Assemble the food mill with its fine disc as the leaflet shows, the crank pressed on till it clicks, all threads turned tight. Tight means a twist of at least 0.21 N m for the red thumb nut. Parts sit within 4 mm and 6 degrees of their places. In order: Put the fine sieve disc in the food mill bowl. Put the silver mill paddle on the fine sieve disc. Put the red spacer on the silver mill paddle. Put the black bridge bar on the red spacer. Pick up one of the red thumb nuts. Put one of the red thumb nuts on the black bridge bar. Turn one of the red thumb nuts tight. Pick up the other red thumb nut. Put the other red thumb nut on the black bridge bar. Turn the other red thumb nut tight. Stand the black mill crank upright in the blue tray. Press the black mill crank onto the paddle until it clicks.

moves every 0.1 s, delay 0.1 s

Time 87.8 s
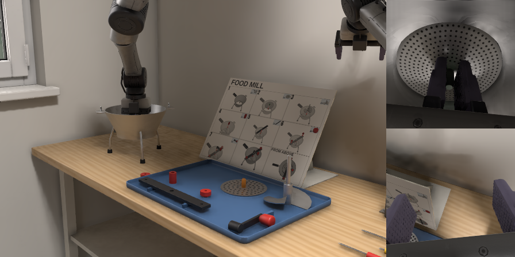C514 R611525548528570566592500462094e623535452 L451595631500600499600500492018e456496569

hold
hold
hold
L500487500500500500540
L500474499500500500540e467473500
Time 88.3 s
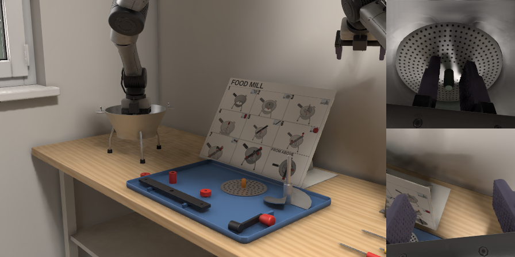C514 R611525548528570566592500462094e623535452 L451595630500600499600500492026e456496569

L501462497500501500540e460463499
L507458491500502500540
L516460481500502500540
L524466471499502500537
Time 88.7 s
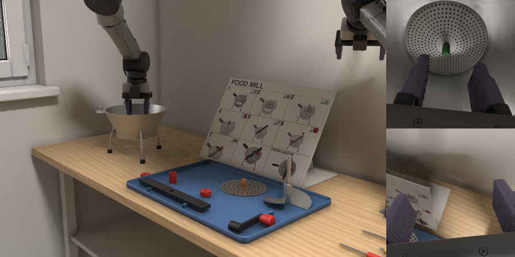C514 R611524548528570566592500462094e623535452 L453579628499600500600501491054e440482568

L532477464499502499500
L535487460500502499500
L535496458500502500500
L536499457499503500500
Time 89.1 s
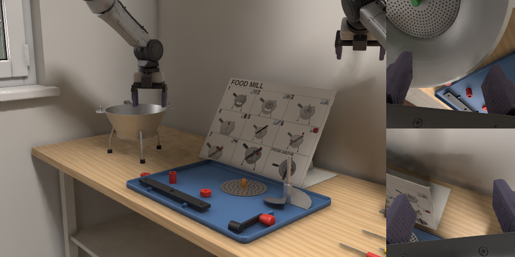C514 R611525548528570566592500462094e623535452 L466571613500600500599500488086e429473563

L536500458499503499500
L536501459500502499500e500502499
L535502458500502500500e503503502
L536502459500502500500
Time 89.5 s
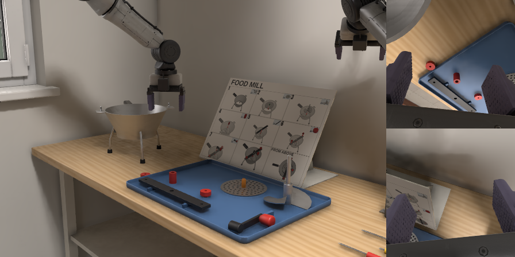C514 R611525548528570566592500462094e623535452 L481571595500600500599500484086e428473561

L535503459499502500500
L535504458499502500500
L536504458500503499500
L536504458500503499500
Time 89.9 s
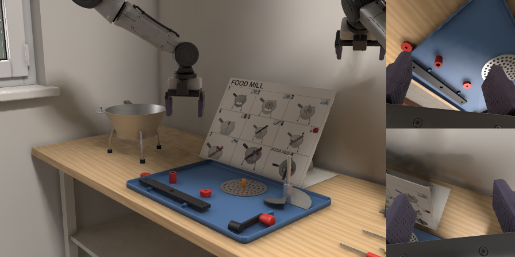C514 R611524548528570566592500462094e623535452 L496572577500600500598500481086e431478562

L535503459500502500500
L535503459500502500500
L535504459500502500500e524525504
L535504459500502500500
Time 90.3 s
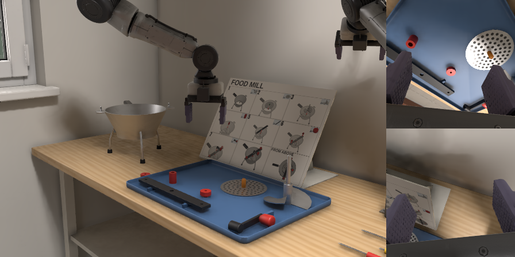C514 R611525548528570566592500462094e623535452 L511573560500600500598500478086e438487562

L536503460500502500500
L536503458499503500500
L535504459
L535503459500502500500e536529494
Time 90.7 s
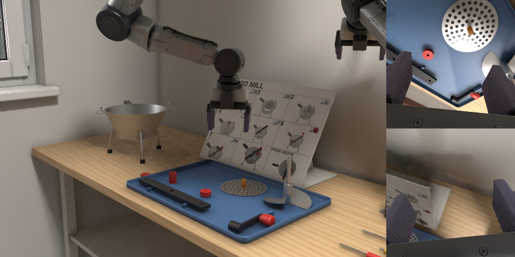C514 R611524548528570566592500462094e623535452 L526575542500600500597500474086e450500562

L535503458500503500500e539528492
L536503459e540528489
L535504458500502500500e540528485
L535504459500502500500e541527483
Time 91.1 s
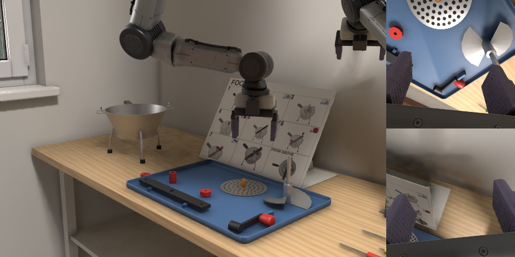C514 R611525548528570566592500462094e623535452 L541576525500600500596500472086e466512559

L532503462500502500500e539523482
L529502467500502500500e535518482
L522501475e526513486
L514501483500501500500
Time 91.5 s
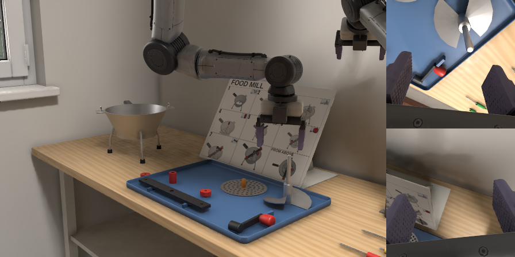C514 R611524548528570566592500462094e623535452 L554578509500600500595500469086e483522551

L506501492
hold
hold
hold
L503507510500500499460
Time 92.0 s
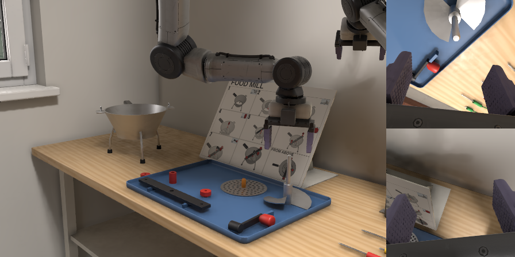C514 R611524548528570566592500462094e623535452 L557578506499600500595501468086e488524548

L506515519500500499460
L506520520500500500460
L504522513500500500460
L502524505500500500460e503501498
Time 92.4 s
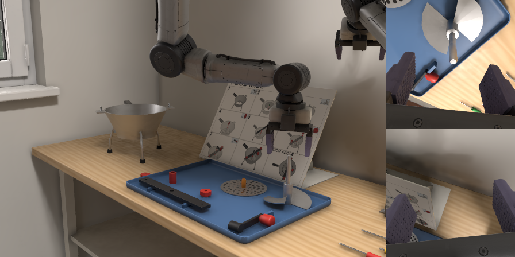C514 R611524548528570566592500462094e623535452 L559583512500600500595500468075e487524550

L500525501500500500462
L500524500
L500521500
L500513500
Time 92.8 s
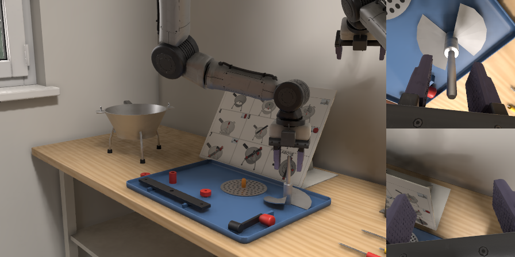C514 R611524548528570566592500462094e623535452 L559594513500600500595500468039e489525548

hold
hold
L500499500500500500472
hold
hold
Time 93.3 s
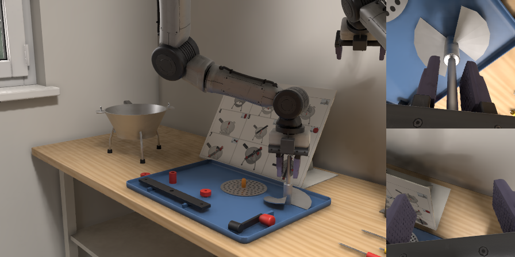C514 R611525548528570566592500462094e623535452 L559597513500600500595500468028e489525546

hold
hold
hold
hold
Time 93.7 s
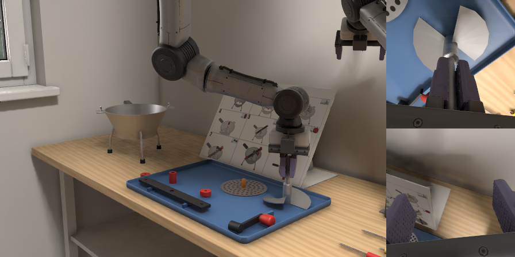C514 R611525548528570566592500462094e623535452 L559597513500600500595500468010e489525546

hold
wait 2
L500489500
L500478501
L496468505500502500500e494491515
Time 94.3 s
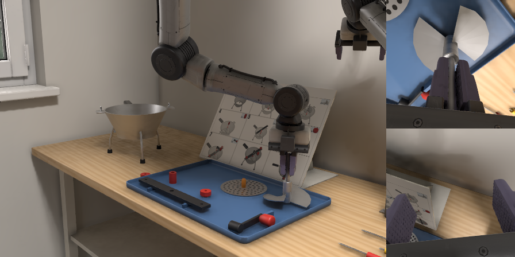C514 R611525548528570566592500462094e623535452 L559594513500600500595500468010e488525547

L490465511500503500500e489486520
L478470524500503500500e476481524
L468479534500504500500e464476525
L462484540500504500500e459472524
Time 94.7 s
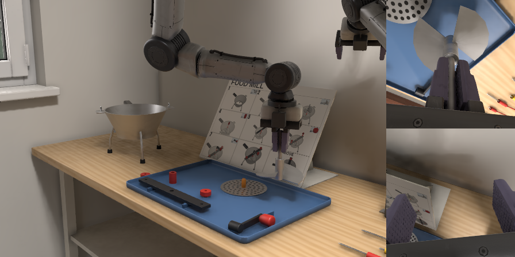C514 R612525548528570566592500462094e623535452 L553581520500600500593500464010e483520554

L462484541500504500500e458469522
L462484540500504501500e458468518
L461484540500504501500e459466515
L462484540500504500500e459464512
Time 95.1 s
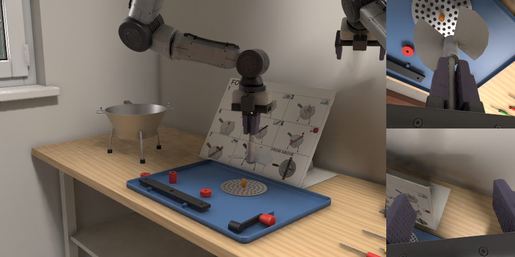C514 R611524548528570566592500462094e623535452 L536574537500600500591500458010e465507564

L462484541500503500500e460463508
L462484540500503500500e462463504
L462484540500504500500e464463501
L462484540500504500500e466463499
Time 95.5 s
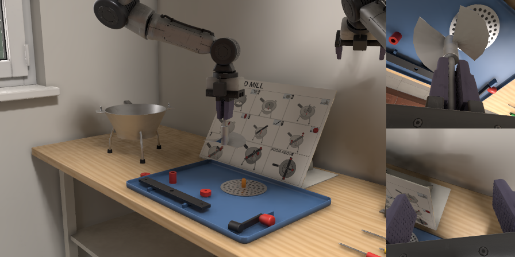C514 R611524548528570566592500462094e623535452 L520568554500600500589500454010e448491567

L462484540501504500500
L462484540501504501500
L462484540500504501500
L462483540500503500500
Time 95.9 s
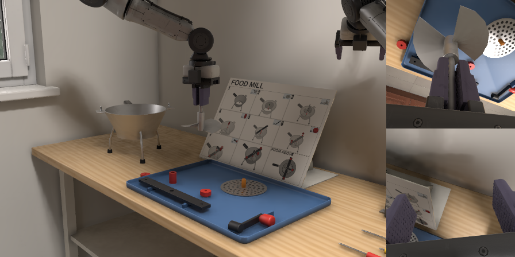C514 R611525548528570566592500462094e623535452 L504561571500600500586500448010e434477566

L461484540500503500500
L461486540501504500500
L462487542501504500500
L461490541500504501500
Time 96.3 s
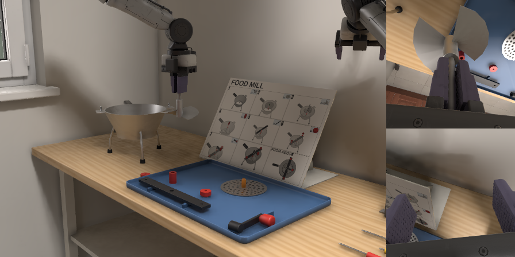C514 R611524548528570566592500462094e623535452 L488555588500600500583500444010e425466561

L461492542500504501500
L461496542500504500500
L461498541501504500500e500494502
L460498541501504500500
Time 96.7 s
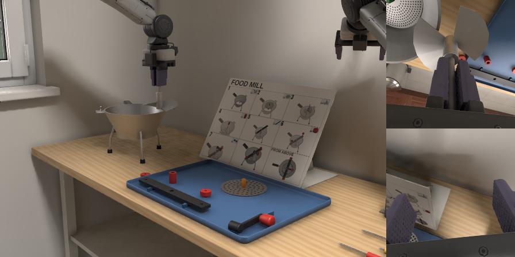C514 R611525548528570566592500462094e623535452 L471552606500600499579500439010e422462559

L460499542501504500500
L462504540500504500500
L466510536500504501500
L477519523500503501500
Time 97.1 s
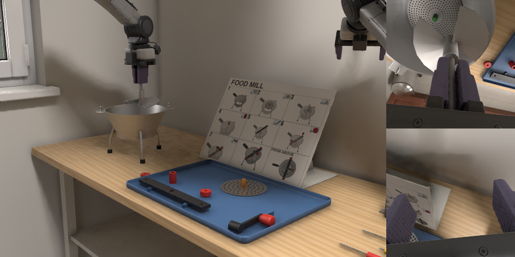C514 R611524548528570566592500462094e623535452 L455553623501600500576499435010e424462561

L490523511501503501500
L498517502
hold
L500500500
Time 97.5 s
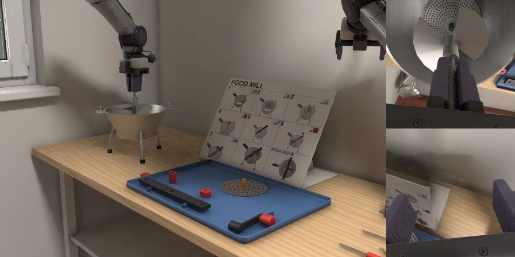C514 R611524548528570566592500462094e623535452 L450560628500600501574501432010e429467564

hold
L500502500
L500511500
L500521500499500499500
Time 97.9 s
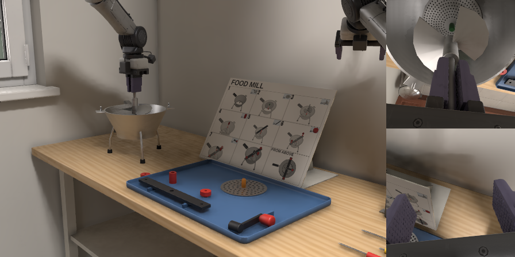C514 R611525548528570566592500462094e623535452 L450561628499600501574501432010e429467565

L501523500
L500518500
L500513500e507505504
L500511500
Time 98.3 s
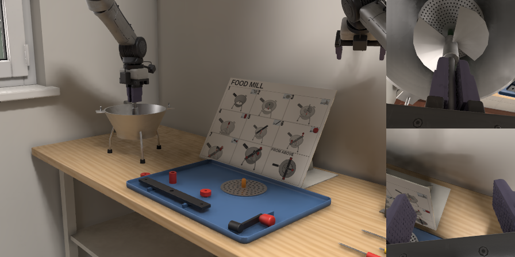C514 R611525548528570566592500462094e623535452 L450570628500600500574499432010e433473566

L500509501
L500509500
L500505500
hold
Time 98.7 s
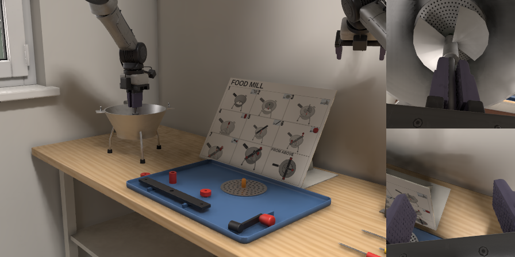C514 R611525548528570566592500462094e623535452 L450574628500600500573500432010e435475567

hold
L500504500
L500508500
L500510500
L500508500
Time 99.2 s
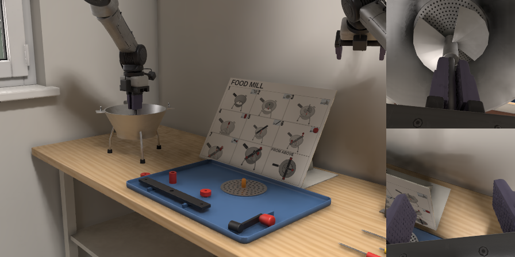C514 R611525548528570566592500462094e623535452 L450576628500600500574500432010e437477568

L500505500
hold
hold
L500501500501500500516
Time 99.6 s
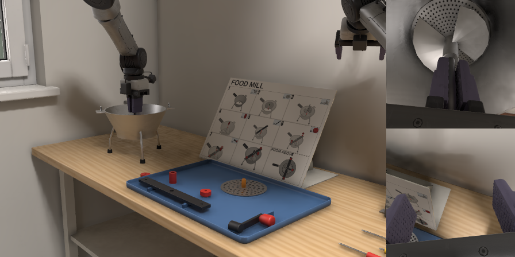C514 R611524548528570566592500462094e623535452 L450578628500600500574500432010e438478568

hold
hold
hold
hold
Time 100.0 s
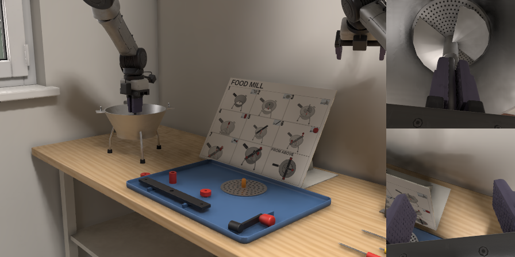C514 R611525548528570566592500462094e623535452 L450578628500600500574500432012e438478568

hold
hold
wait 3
L500487500
L500474500500500500540
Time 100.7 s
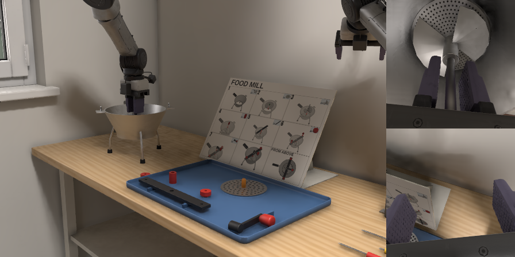C514 R611525548528570566592500462094e623535452 L450579628500600501574500432026e438478568

L498465501500500500540
L501465498500500500540
L506469487500499500540
L512477473499498500540
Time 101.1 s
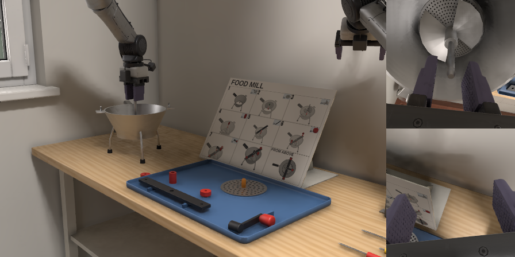C514 R611524548528570566592500462094e623535452 L450566628500600501574500432037e431470565

L517491460499497500540
L520504452
L521514449500498500500
L521518450500497500500e494499493
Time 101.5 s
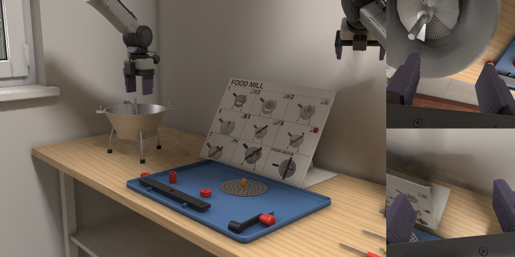C514 R611525548528570566592500462094e623535452 L457561613500600500576501435073e422464559

L521521451
L520522453499498499500
L519525453499498499500
L519527455500498500500
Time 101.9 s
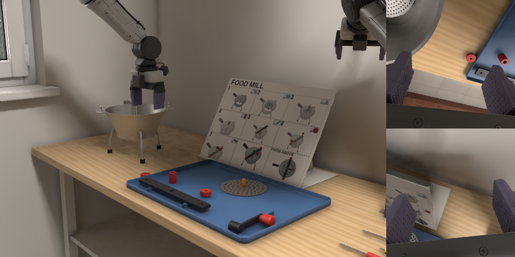C514 R611524548528570566592500462094e623535452 L465569592500600500578501437086e420465556

L519530456500498500500
L519532456499497500500
L518532457499497500500
L518532458500498500500
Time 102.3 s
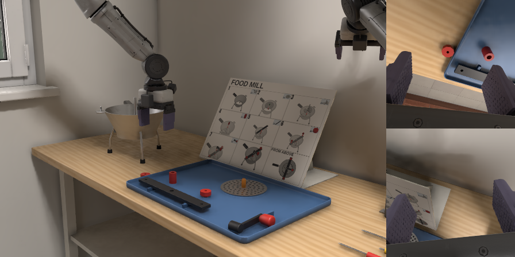C514 R611525548528570566592500462094e623535452 L473582573500600500580500440086e423473556

L517531459500498500500
L516529461500498500500
L513523470500498500500
L509517478
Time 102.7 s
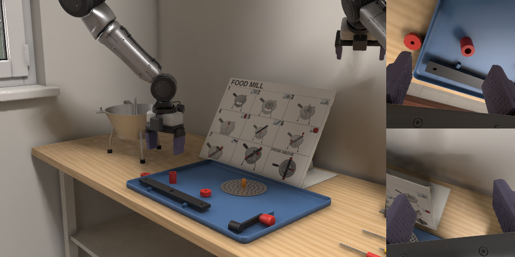C514 R611525548528570566592500462094e623535452 L481595556500600500582500443086e428486554

L504508489
hold
L500500501
hold
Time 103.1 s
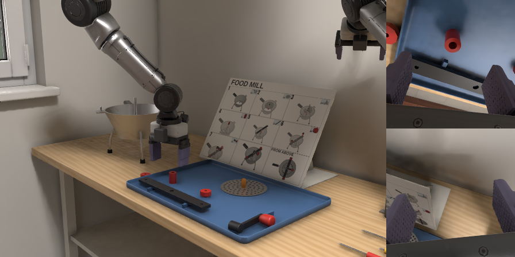C514 R611524548528570566592500462094e623535452 L483599550500600500583500444086e430491552

L501501501500500500460
L502508504500500500460
L505515507500500500460e512509505
L507520508e515512505
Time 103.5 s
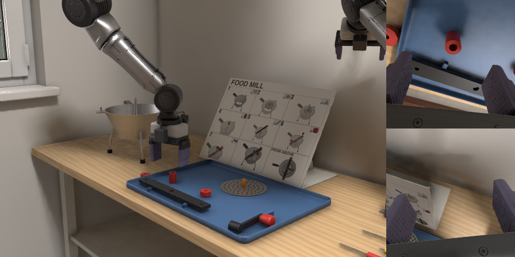C514 R611525548528570566592500462094e623535452 L483601550500600500583500444086e431492552

L505521508e515513503
L503520504500500500460e512513501
L502516502
L500509501
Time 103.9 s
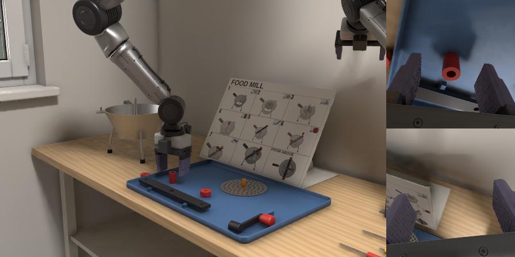C514 R611525548528570566592500462094e623535452 L486609553500600500583500444062e438497554

hold
hold
L500500499500500500460
hold
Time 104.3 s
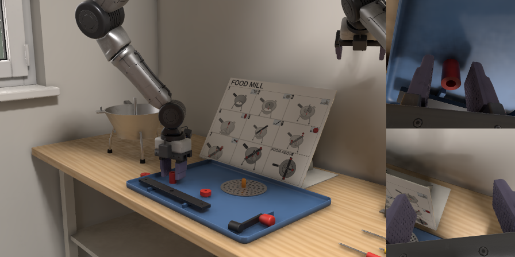C514 R611524548528570566592500462094e623535452 L486612554500600500583500444040e439499554

hold
hold
hold
hold
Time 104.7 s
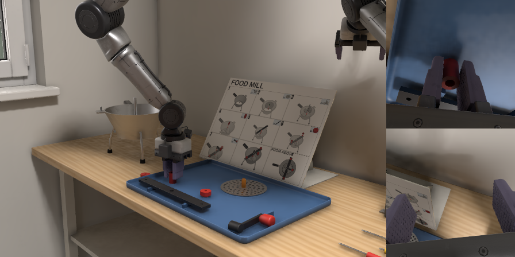C514 R611525548528570566592500462094e623535452 L486612553500600500583500444020e439499554

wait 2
L500490500
L500479501
L498470503
L497466506
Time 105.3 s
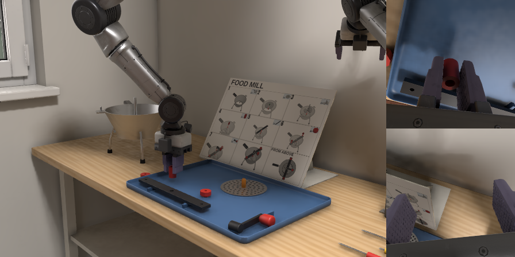C514 R611525548528570566592500462094e623535452 L486606554500600500583500444020e436496554

L492465518500499500500
L486467531
L482469538
L482470539
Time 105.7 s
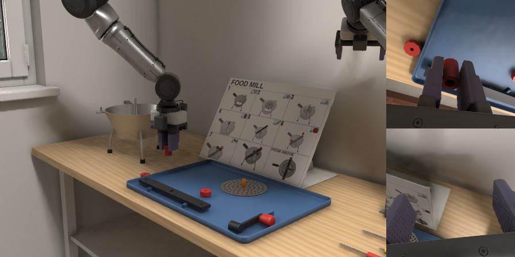C514 R611525548528570566592500462094e623535452 L481591563500600500583500444020e429485556

L482470539
L482470539500499500500e490471504
L481470539e491474502
L482470540
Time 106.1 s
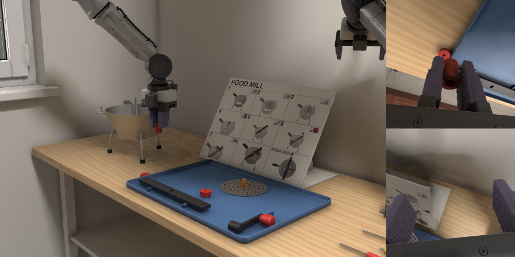C514 R611524548528570566592500462094e623535452 L474578579500600500584500445020e424473557

L481473540
L481475542500499500500
L480477543
L480479543
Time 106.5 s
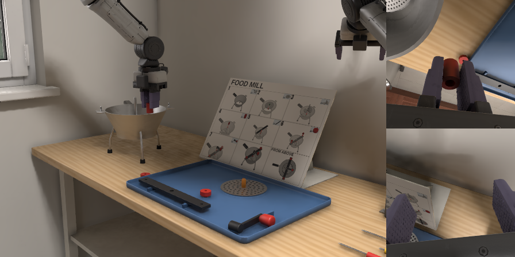C514 R611525548528570566592500462094e623535452 L466567597500600500584500446020e421465557

L480480544
L480480545500499500500
L480482544
L481485541
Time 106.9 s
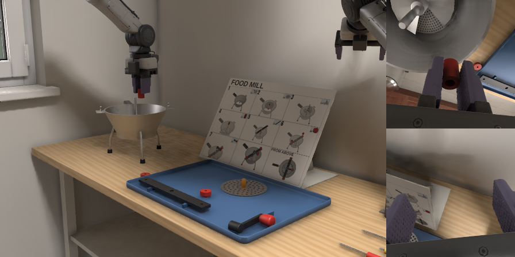C514 R611525548528570566592500462094e623535452 L457558615500600499585499447020e423463559

L484490534
L488493526
L493497513
L498499504
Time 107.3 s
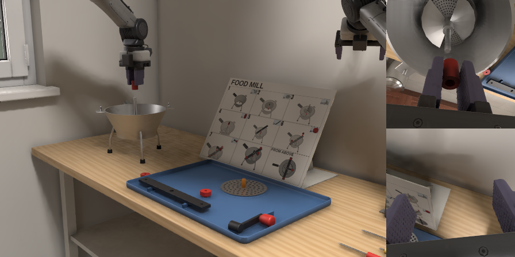C514 R611524548528570566592500462094e623535452 L451554629500600499585499447020e427464564

hold
L500500500
L500501500
L500507500
L500514501
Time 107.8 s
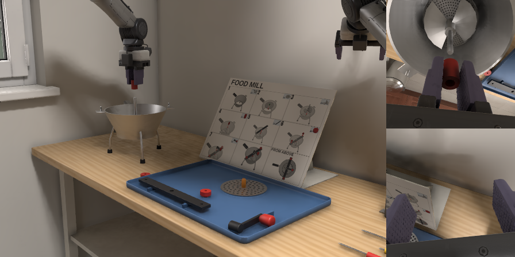C514 R611525548528570566592500462094e623535452 L451554629500600500585500447020e427464564

L500514500
L500511500e505502504
L500508500
L500508501
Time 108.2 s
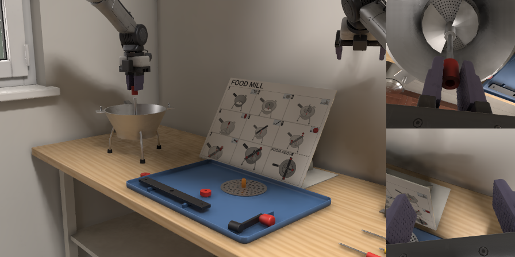C514 R611525548528570566592500462094e623535452 L451560629500600499585500447020e429467565

L500509499
L500508499
L500505500
hold
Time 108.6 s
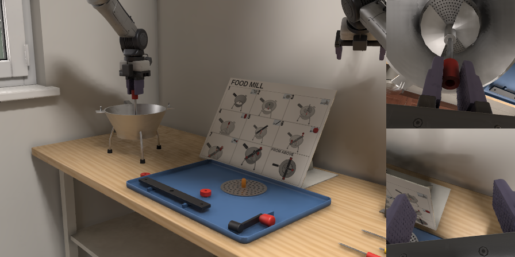C514 R611525548528570566592500462094e623535452 L451563629500600499585500447020e431468566

hold
hold
L500509500
L500519500
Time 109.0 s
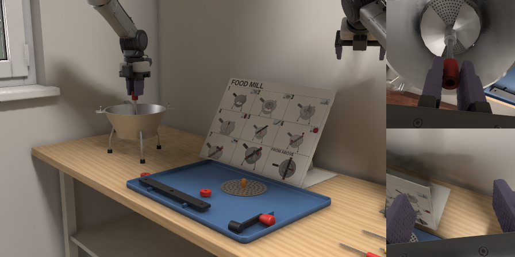C514 R611525548528570566592500462094e623535452 L451564629500600500585500447020e431469566

L501525500
L500525500
L500522500
L500519500
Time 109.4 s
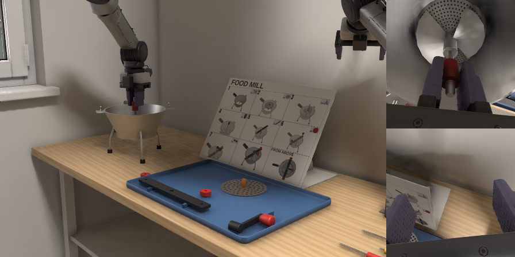C514 R611524548528570566592500462094e623535452 L451574629500600499585500447020e436475568

L500514500
L500510500
L500505500
hold
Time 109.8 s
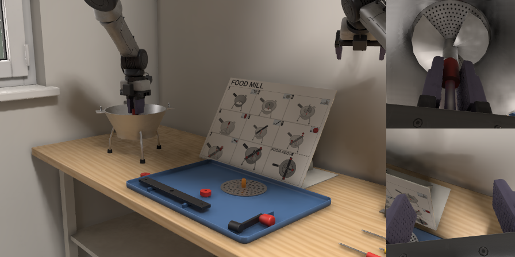C514 R611525548528570566592500462094e623535452 L451580629500600499585500447020e439479568

hold
L500500500500500500516
hold
hold
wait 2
